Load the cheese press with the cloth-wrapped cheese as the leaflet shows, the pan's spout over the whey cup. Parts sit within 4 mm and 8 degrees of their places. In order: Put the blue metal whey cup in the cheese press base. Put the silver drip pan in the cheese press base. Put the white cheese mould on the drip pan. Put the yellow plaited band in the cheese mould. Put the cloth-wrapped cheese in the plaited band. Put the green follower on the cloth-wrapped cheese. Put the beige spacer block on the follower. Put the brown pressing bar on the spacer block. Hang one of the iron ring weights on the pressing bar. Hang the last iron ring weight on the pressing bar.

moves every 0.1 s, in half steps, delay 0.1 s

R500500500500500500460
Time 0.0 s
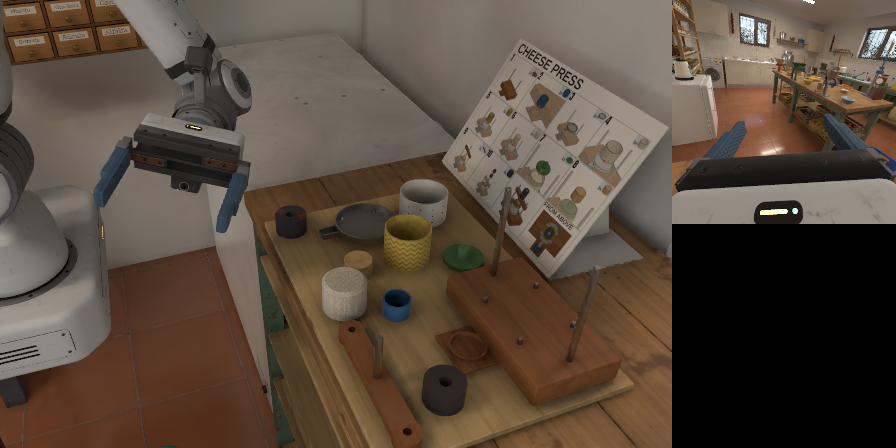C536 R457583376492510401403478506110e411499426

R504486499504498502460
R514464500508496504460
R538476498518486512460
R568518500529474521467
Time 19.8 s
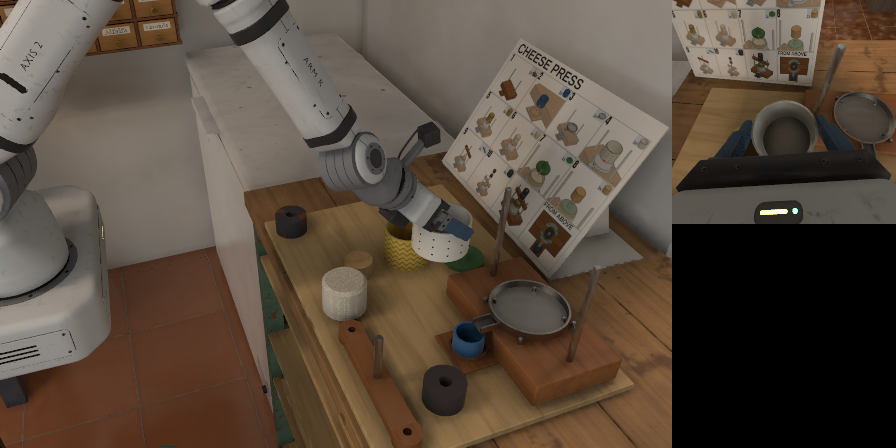C536 R542635445564566540551503414089e450520422

R502502382498510501500
R516500389498510501500
R536500400499510498500
R568500437499510498500
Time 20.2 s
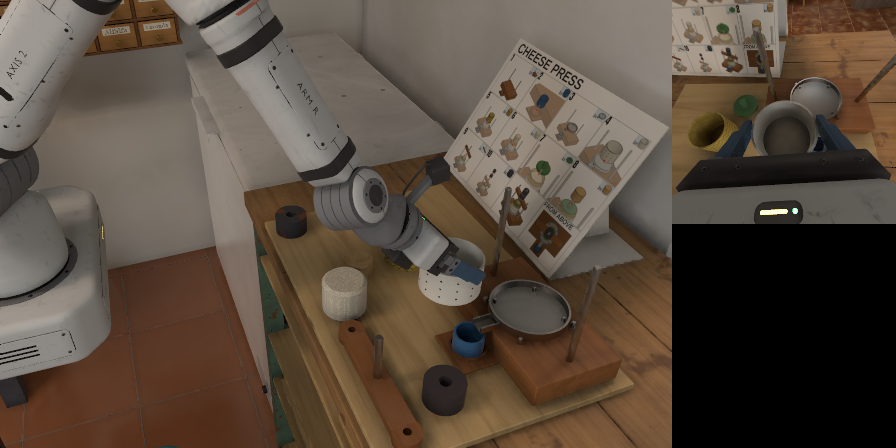C536 R543635422566566536545503411089e450521410

R593500477500510500500
R605500515500510500500
R599502532499510498500
R574508530499508498500
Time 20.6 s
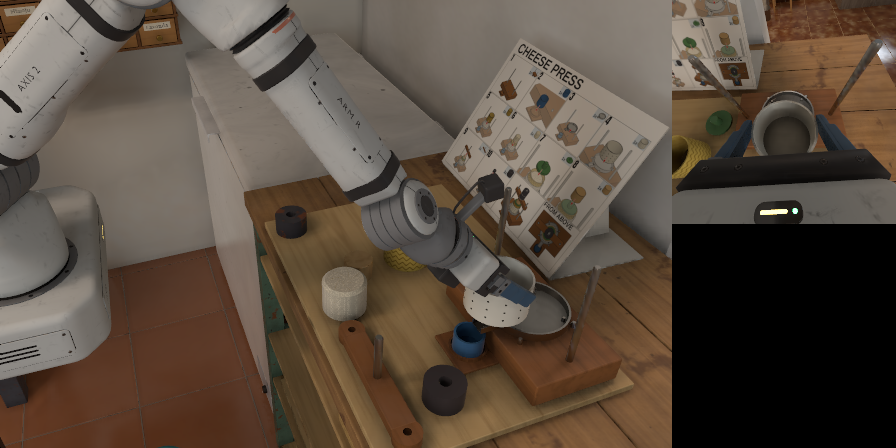C536 R559636415568567532540503408089e458528408

R548514521
R522512511
hold
hold
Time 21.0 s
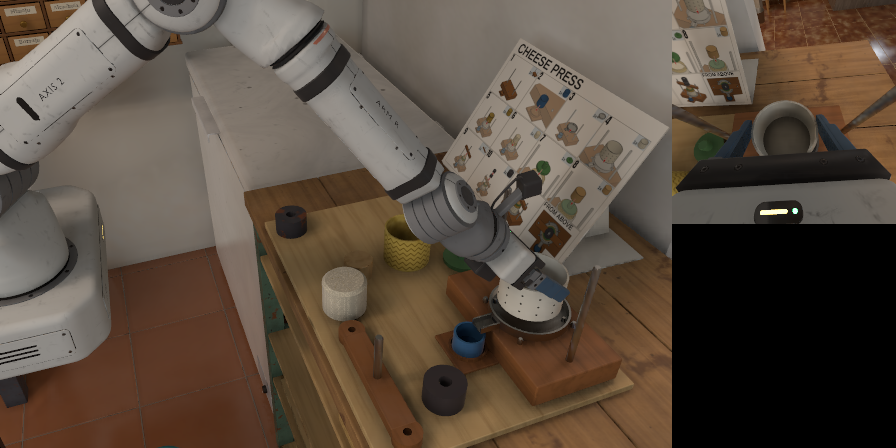C536 R570639419569567529537502407089e464534411

hold
hold
hold
R502504499
R504508495499500498500
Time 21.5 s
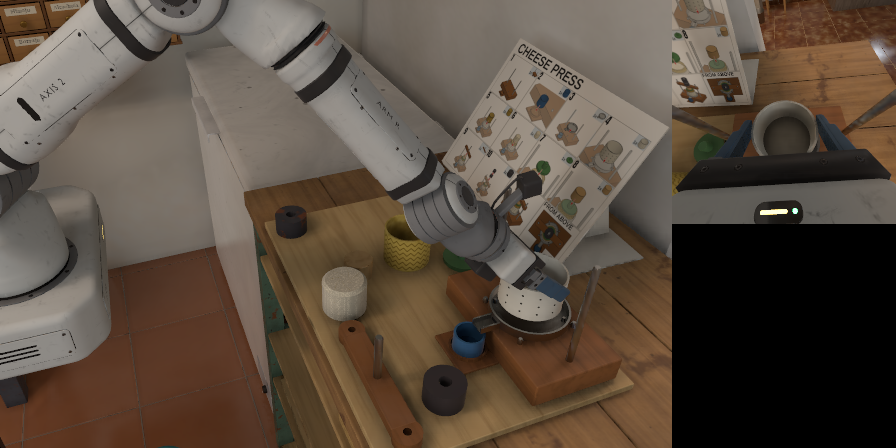C536 R571639419569566529536502407089e464534411

R502514496
R501514497
R498518501
R500518500
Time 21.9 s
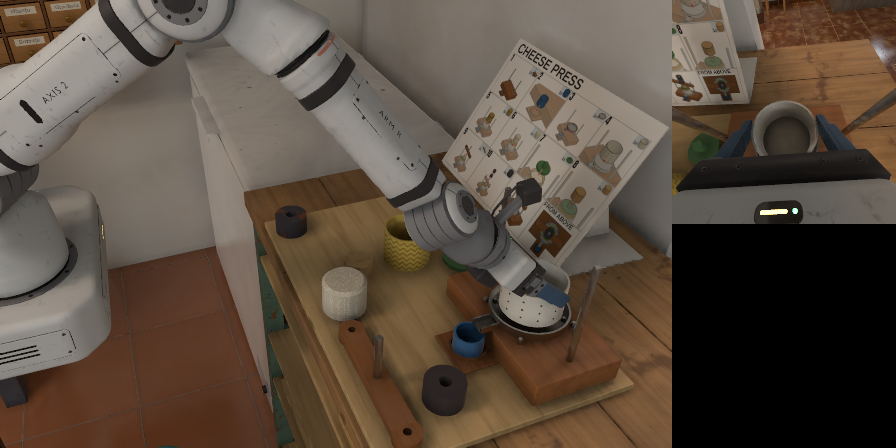C536 R571641418570566528537502407089e465536411

R500514500
R500506500500500500511
hold
hold
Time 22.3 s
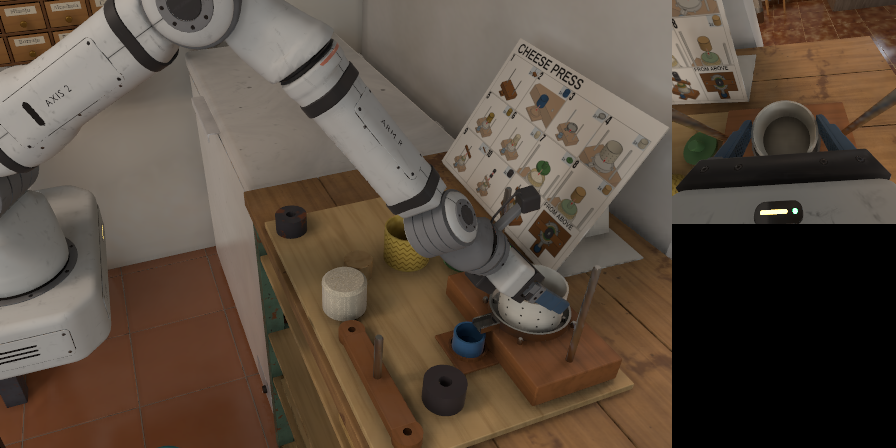C536 R571644418570566528536502407090e466538411

hold
hold
hold
R483476492500500500496
R464448486
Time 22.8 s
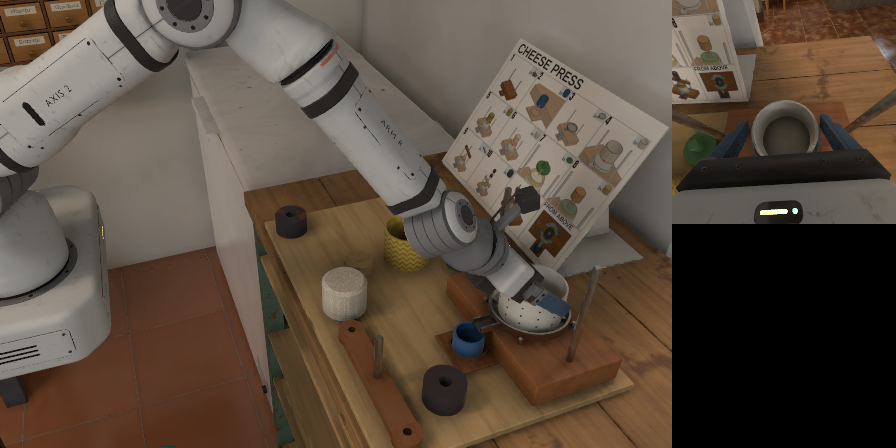C536 R571644419570566528537502407100e466538411

R440424490500498500500
R427426506500494500500
R426456541501488502500
R431492576502484503500
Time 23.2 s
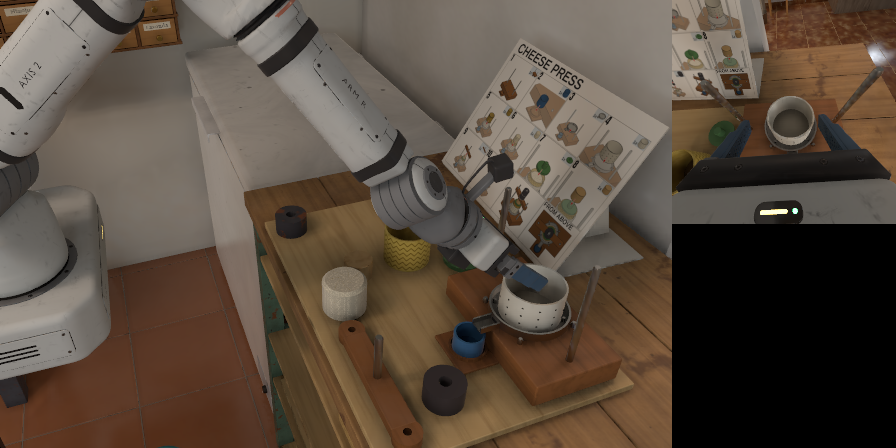C536 R561632417569566530538502407096e456526411

R440522599501480504500
R444534606499478503500
R443538604501478502500
R439538602501480502500
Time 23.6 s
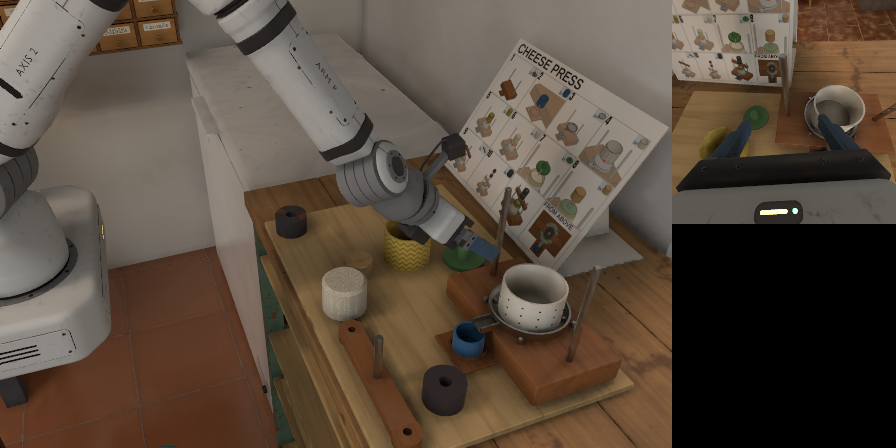C536 R546634437563567539551503414096e452521417

R434536598500480500500
R432534592498480501500
R440528575498484501500
R454520556500488500500
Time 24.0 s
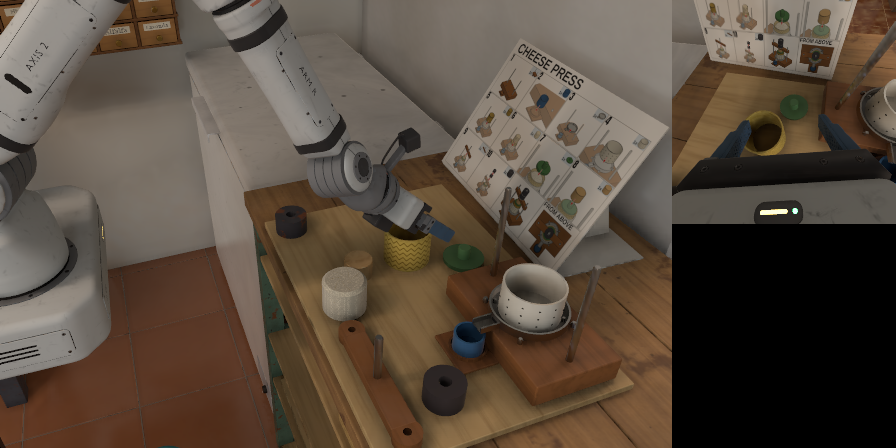C536 R533641456557567547562502421096e452521425

R474512530500492500500
hold
hold
R499500498500500500500
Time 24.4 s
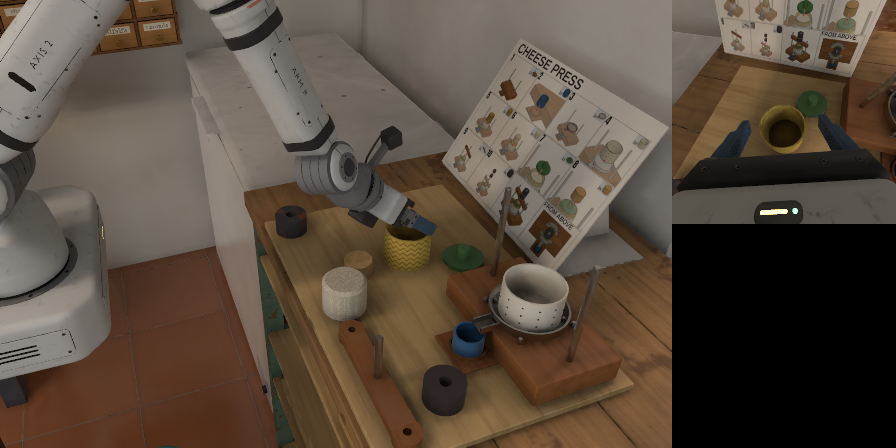C536 R528643462555567549565502424096e452521429

hold
hold
R506516513
R513534523
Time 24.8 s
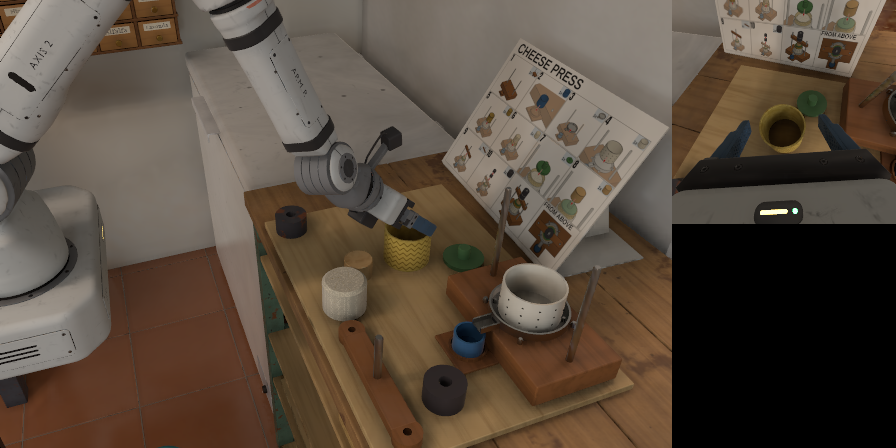C536 R528643461555567549565502424096e452521429

R515542521
R510534510501500497460
R502518503501500497460
R500508500500500500460
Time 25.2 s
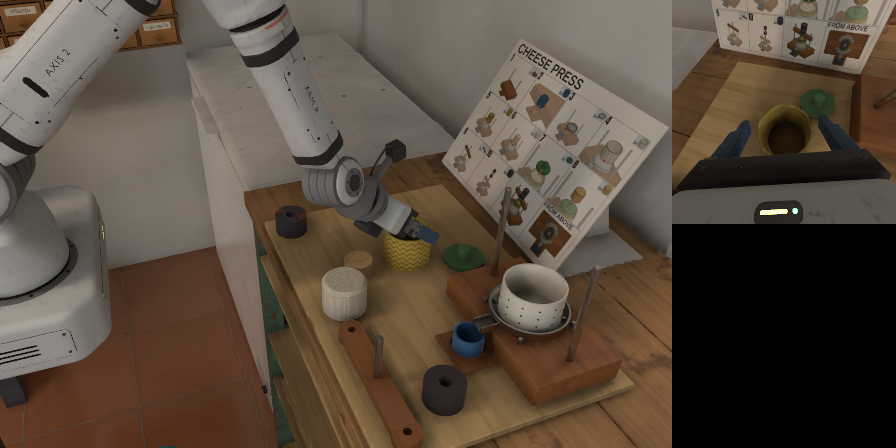C536 R530651465556567549565501424096e457527431

hold
R499500498500500500460
R500500500500500500460
R500496500500500500490
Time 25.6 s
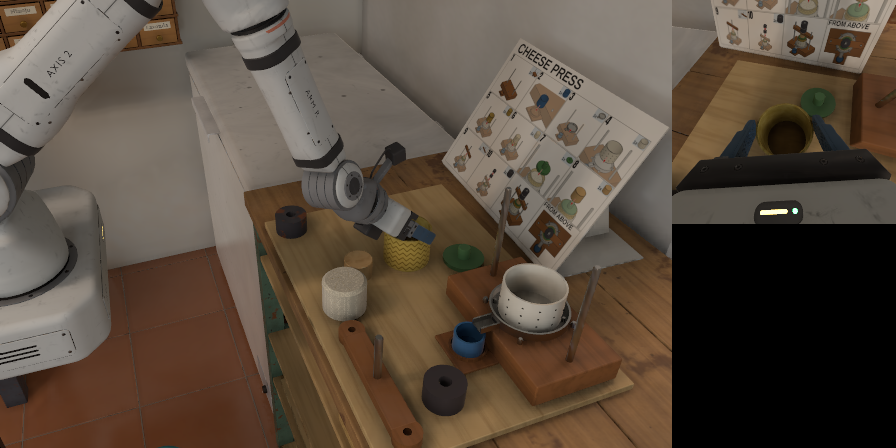C536 R530651465556567549565502424079e458528431

R501478497500502500490
R504456488500502500490
R514438464500506500500
R526436436500510500500
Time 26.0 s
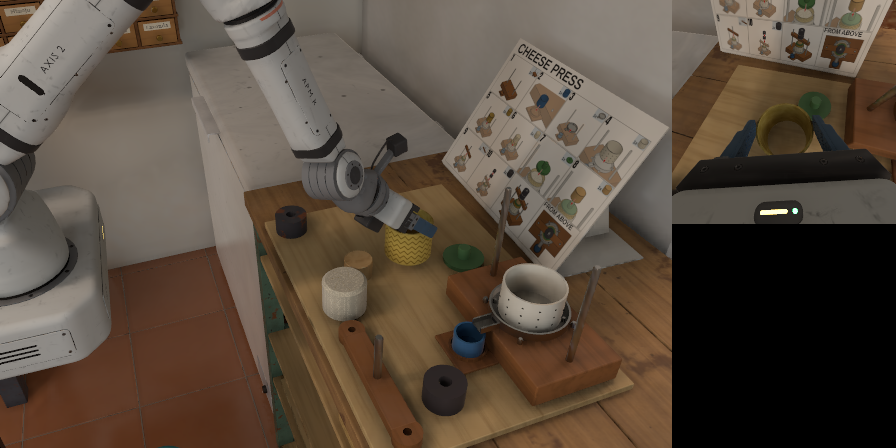C536 R531646464556567549565502424079e455525431

R535440416500514500500
R538446406500514500500
R538448404499514498500
R540448402499514498500
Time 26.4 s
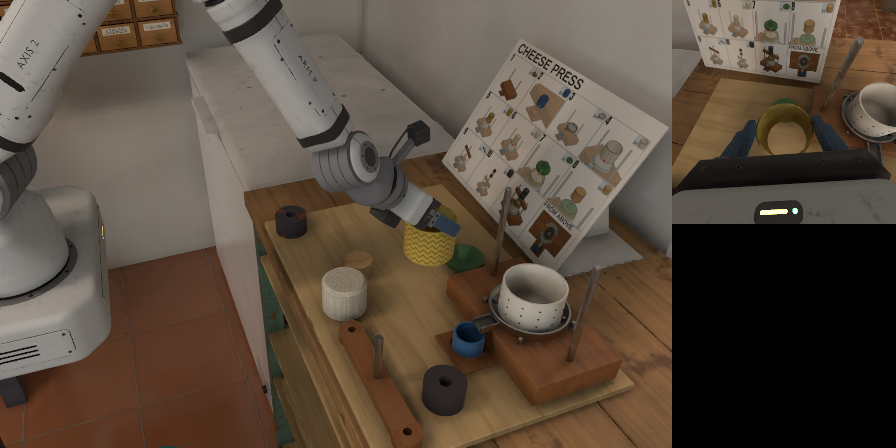C536 R537635449559567544558502419079e449519423

R541448404500514500500
R541448404500514500500
R543448407500514500500
R549450413499514498500
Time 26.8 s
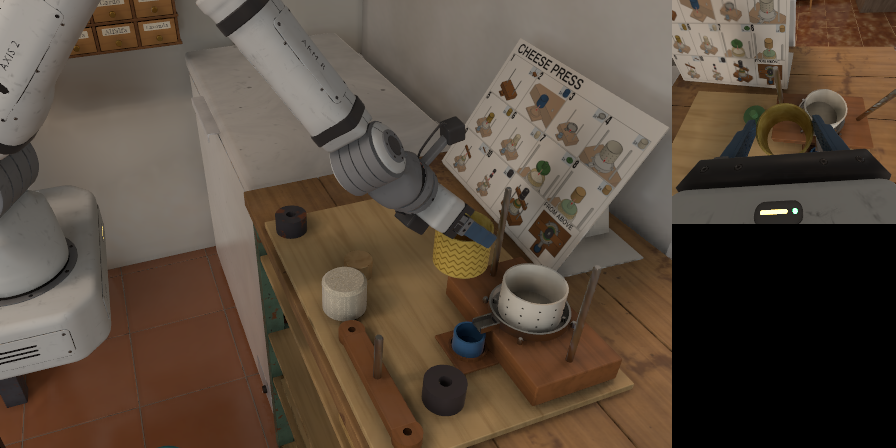C536 R547624427564567538549502413079e446516415

R567456432499514498500
R585466454500514500500
R590492490500514500500
R582520514502512499500
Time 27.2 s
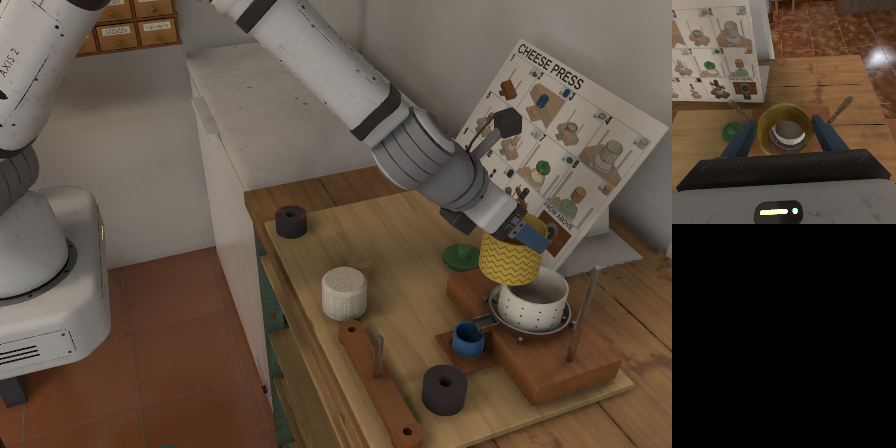C536 R559617416566568532542502409079e448519410

R554540522501508497500
R527542511499506498500
R505528504
hold
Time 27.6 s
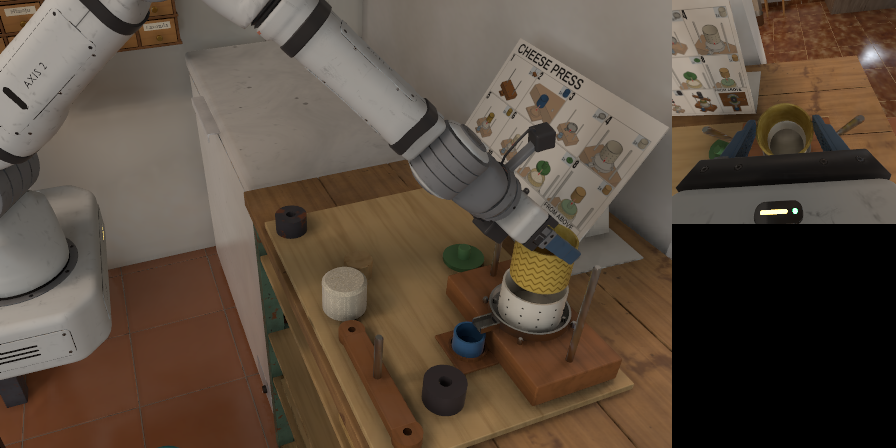C536 R571623418569567528536501407079e457526412

hold
hold
R497506499501500502500
R498514501
R498516501
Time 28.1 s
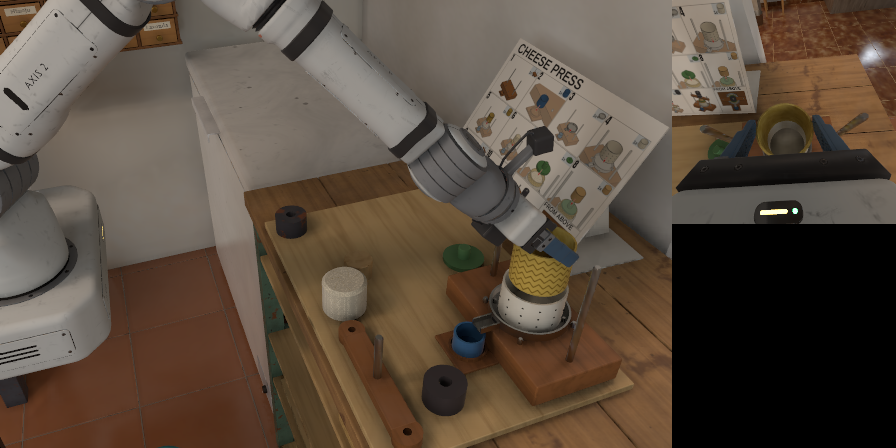C536 R571625418568568527536501407079e458527412

R500516500
R497518499
R499522498
R500528500
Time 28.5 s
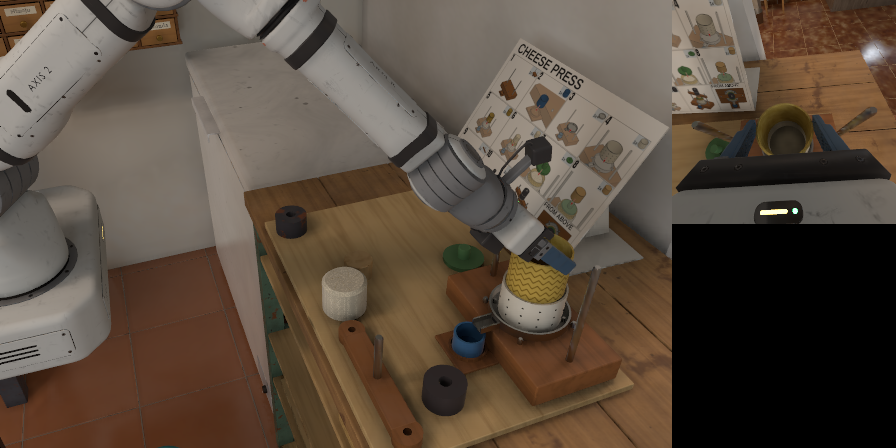C536 R571628418568568527536502407079e459529412

R500534500
R500538500
R500538500
R500528500
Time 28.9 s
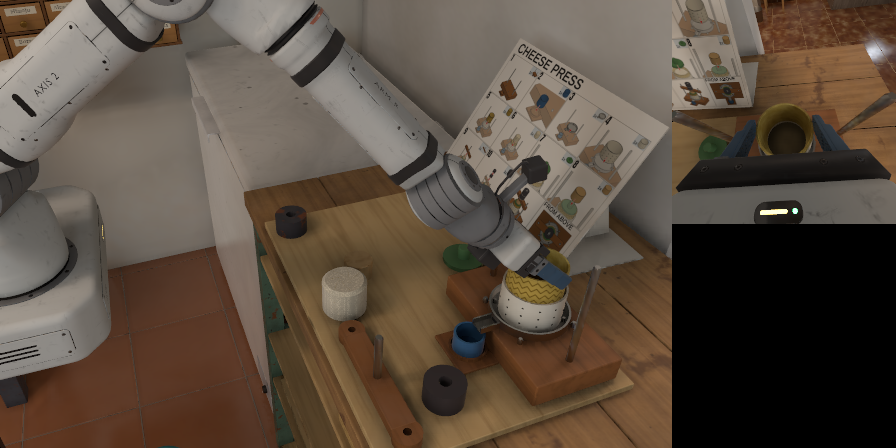C536 R571635418568568527536502407079e462532412

R498520501
R497512499
R500506500500500500511
R500502500
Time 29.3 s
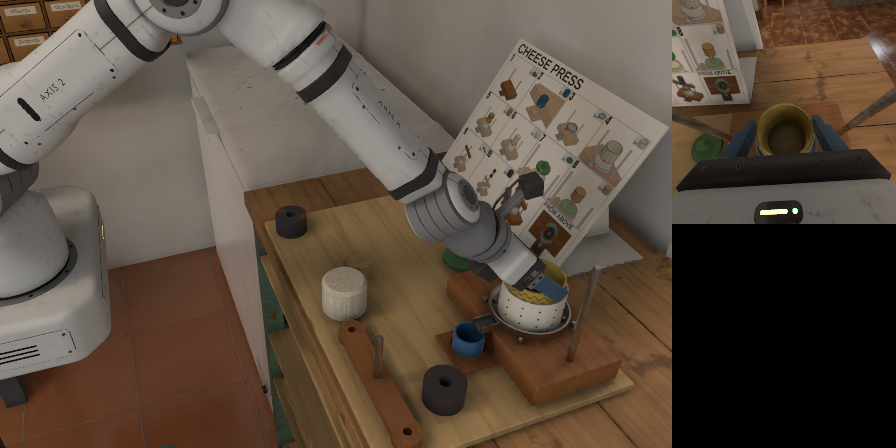C536 R571640418569567527536502407079e464535411

hold
hold
hold
hold
R475488488500500500496
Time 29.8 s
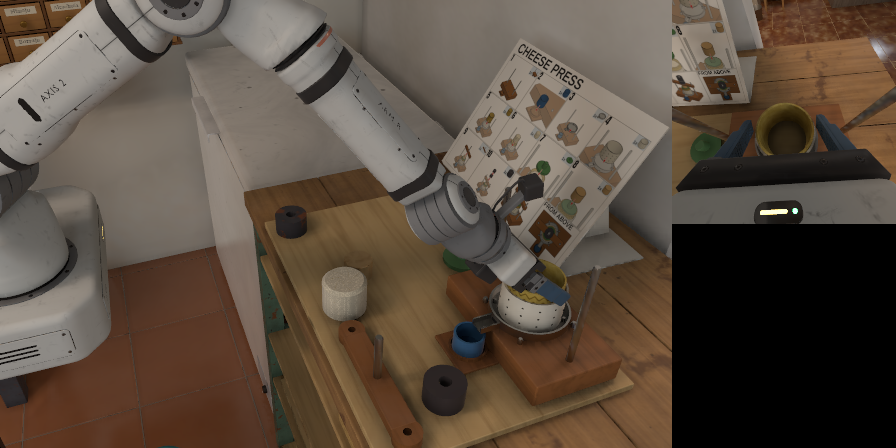C536 R571640418568568527536502407090e464535411

R445478480501498502500
R412476478499494503500
R394486487496488505500
R387502502493482505500
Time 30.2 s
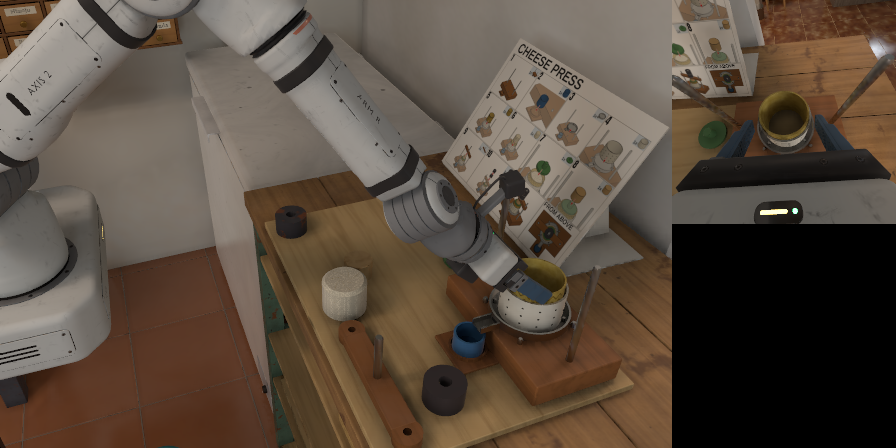C536 R561637415568568529537502407086e458528409

R386516517493476507500
R384526529494472509500
R387528536494468509500
R386528539496468508500
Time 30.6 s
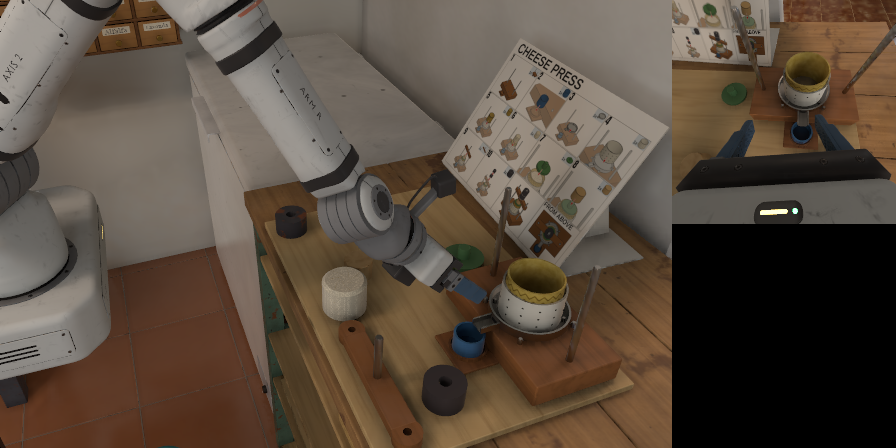C536 R538638417560572535551500414086e449520408

R387526541497468507500
R386522542499468506500
R389518540499470506500
R407512534499474506500
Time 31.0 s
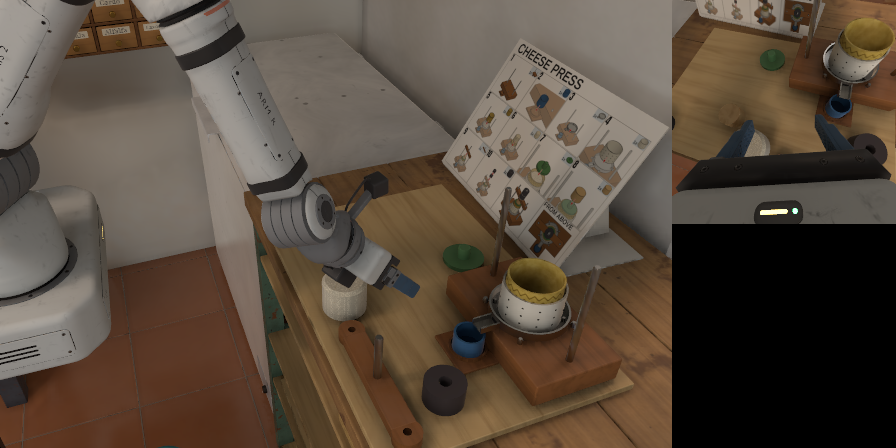C536 R515643425549575545568500427086e444516408

R430508526501480504500
R461506514
R485504506501496502500
hold
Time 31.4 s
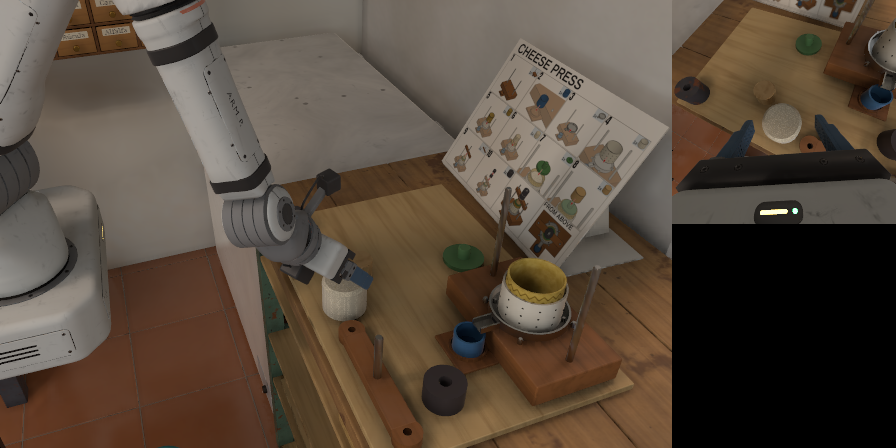C536 R500645430541576551577502436086e441514408

hold
R509516513
R514534524
R516542523
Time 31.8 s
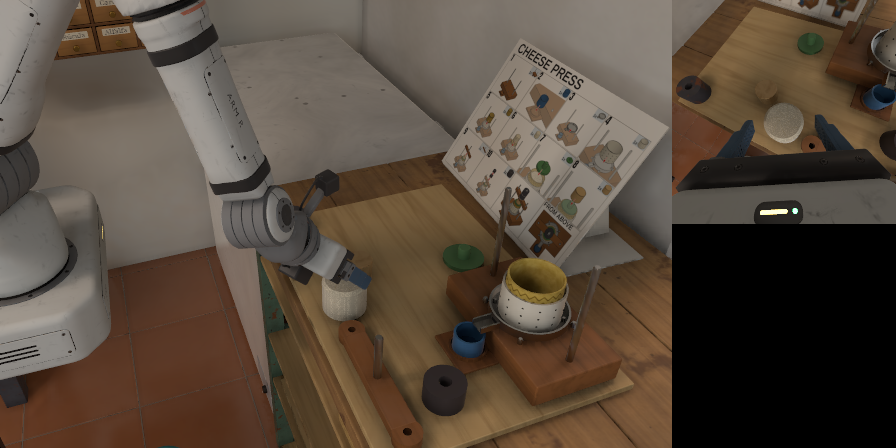C536 R500646431540576552578502437086e443515409

R509536513500500500460
R502520503502500499460
R500508500502500499460
hold
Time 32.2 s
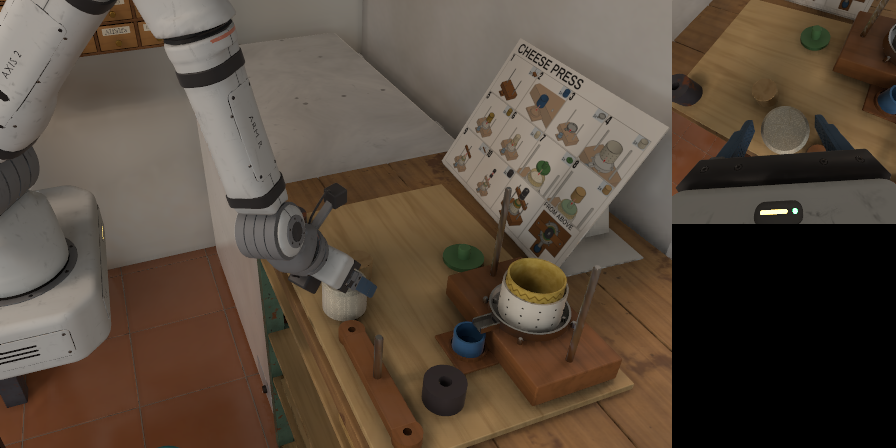C536 R502653434540576552578502437086e449520410

R500500500500500500460
R500500500500500500460
R500496500500500500490
R503476498500502500490
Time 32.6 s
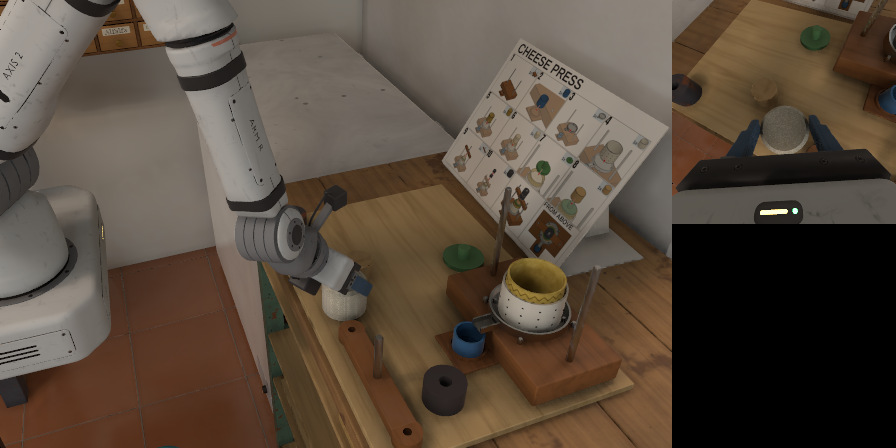C536 R502653434540575552578502437069e450520409

R513450494500504500490
R540434480500510500500
R571432466500516500500
R593438456500518500500
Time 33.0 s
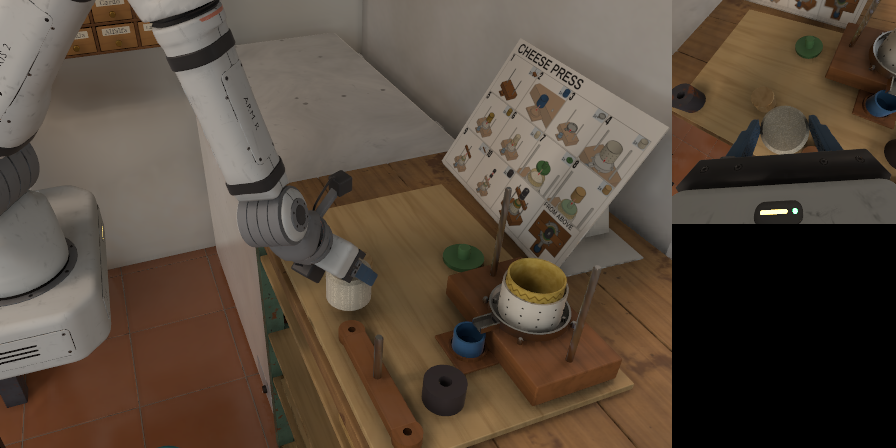C536 R505645432541576551576503434069e444516410

R599442454499520498500
R601442453499520498500
R602442454499520498500
R602444454502520499500
